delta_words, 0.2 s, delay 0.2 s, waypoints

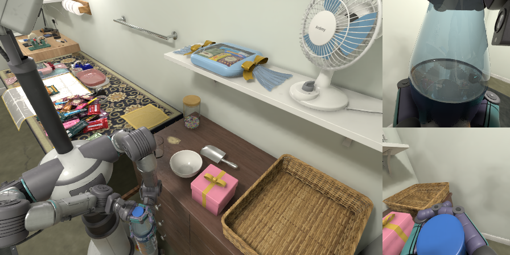R -114 577 306, 93 7 -36, -37 13 -92, 0, tips 0 2 93, 8 -23 68, -8 -23 68. L -154 665 303, -5 0 -100, -100 0 5, 40, tips 0 28 94, 8 -23 96, -8 -23 96. Camera 807, 0 63 78, 100 0 0

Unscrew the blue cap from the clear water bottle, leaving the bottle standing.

R right 1 away 1 tipaway 1 ccw 1t500503494i500531446m500532446 L up 1 near 1 ccw 1 close 15t500467489i500527489m500529489
